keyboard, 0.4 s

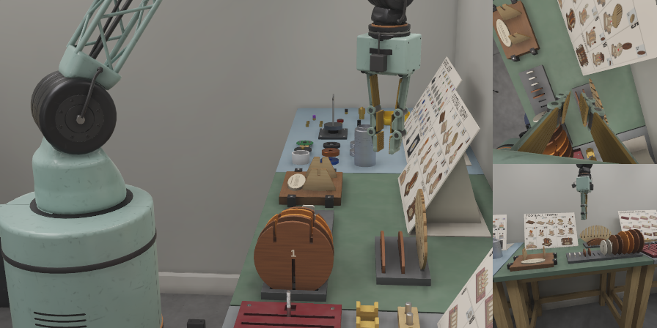R 300 473 1671, 0 100 1, 82 1 -57, 26. Base. Camera 700, -1 29 96, 100 3 0

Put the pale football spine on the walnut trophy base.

> d31 r17 s76 q16
